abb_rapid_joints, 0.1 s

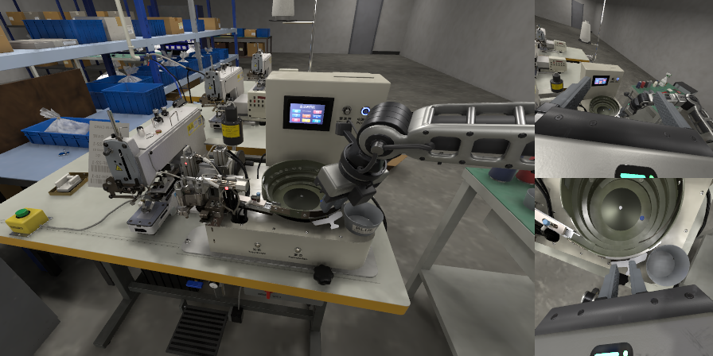R joints 105 28 -107 96 -93 61 38, 522 -57 943, 34 19 -92, 53 -85 2, 19. L joints 74 53 6 134 -93 89 40, 330 208 1326, 81 -58 -7, -57 -81 10, 110. Torso joints 369. Camera 127 14 1262, 82 13 -56, 16 -99 0
T_ROB_R: MoveAbsJ [104.7,27.9,-106.9,96.1,-93.1,61.2,38.2], vmax, fine, tool0;
T_ROB_R: g_MoveTo 18.9;
T_ROB_L: MoveAbsJ [74.1,52.6,6.3,133.6,-92.6,89.2,40.1], vmax, fine, tool0;
T_ROB_L: g_MoveTo 110.0;
Set_torso [369.4];

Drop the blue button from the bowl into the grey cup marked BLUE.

T_ROB_R: MoveAbsJ [100.8,22.1,-104.2,78.4,-85.6,63.1,17.8], vmax, fine, tool0;
T_ROB_L: MoveAbsJ [74.0,52.6,6.4,133.6,-92.6,89.2,40.0], vmax, fine, tool0;
